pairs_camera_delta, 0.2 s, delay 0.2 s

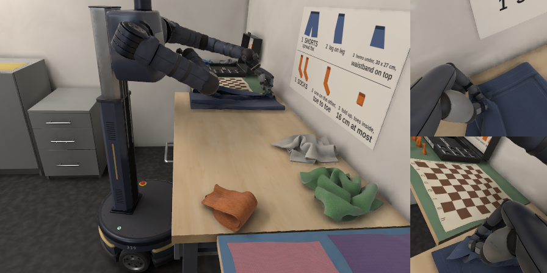R -30 -312 1526, -9 71 70, 73 -43 54, 0, tips 16 36 124, 17 50 125, 7 45 63, -10 43 56, -22 42 51. L 332 -244 1474, -1 100 8, -100 -1 -7, 0, tips 16 -41 124, 17 -56 125, 6 -45 62, -10 -43 56, -22 -42 51. Base. Camera 624, 4 -89 -45

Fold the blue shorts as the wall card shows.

R: position x=-2 y=+36 z=+27 rotation rx=-1.3 ry=+2.5 rz=+2.9 thumb thumb_x=+2 thumb_y=+28 thumb_z=-13 index index_x=+6 index_y=-29 index_z=-16 middle middle_x=+0 middle_y=+0 middle_z=+1 ring ring_x=+0 ring_y=+0 ring_z=+0 little little_x=+1 little_y=-1 little_z=+1 | L: position x=-1 y=+21 z=+15 rotation rx=-0.5 ry=+0.0 rz=-0.1 thumb thumb_x=+3 thumb_y=-29 thumb_z=-14 index index_x=+4 index_y=+25 index_z=-12 middle middle_x=+0 middle_y=+0 middle_z=+0 ring ring_x=+0 ring_y=+0 ring_z=+0 little little_x=+0 little_y=+0 little_z=+0 | base forward=+0 left=+0 turn_left=+0.0
